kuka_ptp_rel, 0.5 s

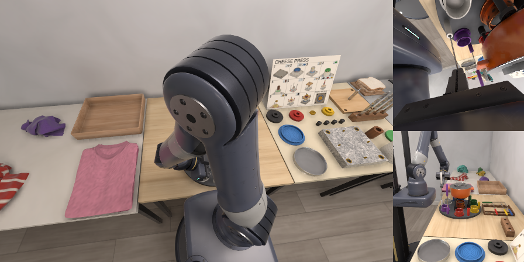R joints -49 27 124 -32 73 161, 241 35 188, 0 -77 -64, 100 0 0, 3. Torso joints 549. Base. Head -7 54. Camera 13 146 764, 58 -7 -81, -12 -99 0

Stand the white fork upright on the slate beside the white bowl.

PTP_REL {A1 -0.16, A2 7.05, A3 0.21, A4 -1.30, A5 -6.09, A6 4.22}
GRIP(0.2)
